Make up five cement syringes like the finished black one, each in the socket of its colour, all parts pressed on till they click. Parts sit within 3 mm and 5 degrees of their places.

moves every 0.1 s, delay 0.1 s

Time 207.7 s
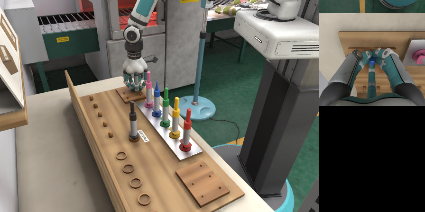C534 R475638487500600500456500410011t500488648i514495646m508511647r491512647l487496647e528488484

R501495500t500503498i499501499m498497498r501499499l501501499
R501491500t500509497i493502496m494492495r505493496l508502495
R501482500t500513494i486505491m490486491r509487491l514505490
R502473499t500515492i482506488m487483487r512484487l518506487
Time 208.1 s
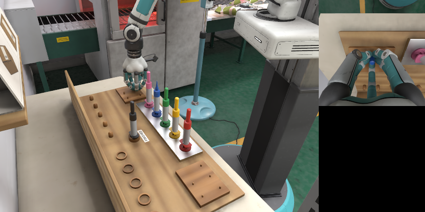C534 R475636487500600500456500410010t500488647i513496647m508511647r492511647l489496647e529487484

R504463496m487483487r512485488
R505456492m487482487l516505490
R508453487m488483487
R511454481
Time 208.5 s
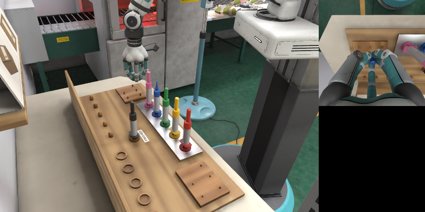C534 R476622485500600500456500410008t500490647i511496646m508511647r492509646l490497646e536476482

R514458476
R516462472
R518466468
R519470465i484506489r513487488l515506490
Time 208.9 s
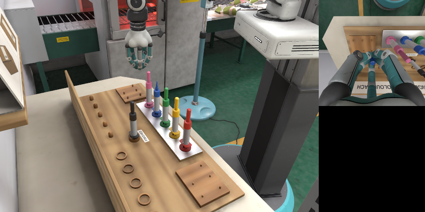C534 R481604475500600500456500410008t500490647i511496646m508511647r492509646l490497646e547463477

R521475462
R522480461
R523486459
R523492459t500514492r513487489l514505491
